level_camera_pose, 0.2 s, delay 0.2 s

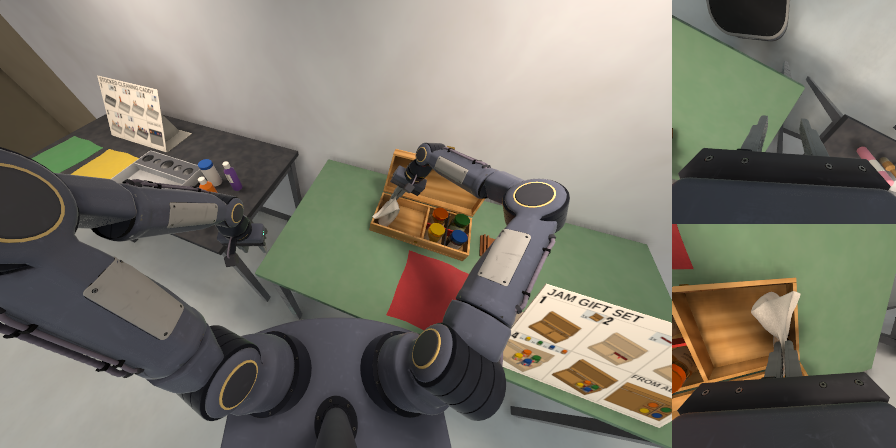R 229 650 582, -26 96 11, -89 -28 37, 3. L -244 596 325, 0 99 12, -100 0 0, 45. Base. Head 0 55. Camera 788, 0 82 57, 100 0 0
R557662395474596511411472537003 L439649331500599512400500500045 B500500500 E500500

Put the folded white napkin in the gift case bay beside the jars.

R567675391473596511412471537006
